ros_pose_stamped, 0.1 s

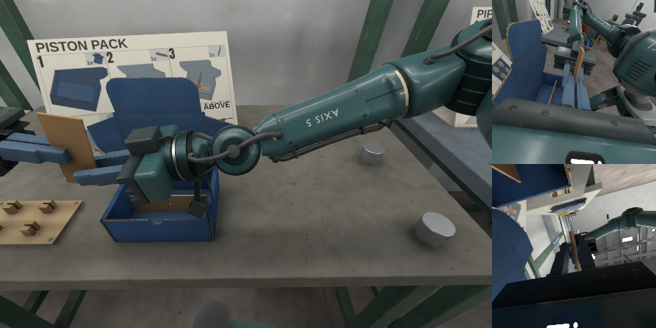R 376 174 981, 11 98 -16, -99 11 0, 20. L 380 201 1012, -12 -98 -18, -99 12 1, 2. Base. Head -7 40. Camera 113 -11 1194, 76 -10 -65, -13 -99 0
right_pose: {position: {x: 0.3762, y: 0.1740, z: 0.9807}, orientation: {x: -0.507, y: 0.570, z: 0.432, w: 0.481}}
right_gripper: {position: 0.0197}
left_pose: {position: {x: 0.3796, y: 0.2008, z: 1.0124}, orientation: {x: 0.511, y: -0.572, z: 0.425, w: 0.481}}
left_gripper: {position: 0.0022}
base: {forward: 0.0000, left: 0.0000, turn_left: 0.000}
head: {pan: -0.127, tilt: 0.703}

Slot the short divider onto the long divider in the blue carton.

right_pose: {position: {x: 0.3763, y: 0.1738, z: 0.9808}, orientation: {x: -0.507, y: 0.570, z: 0.432, w: 0.481}}
right_gripper: {position: 0.0000}
left_gripper: {position: 0.0002}
base: {forward: -0.0001, left: 0.0002, turn_left: 0.000}
head: {pan: -0.125, tilt: 0.703}
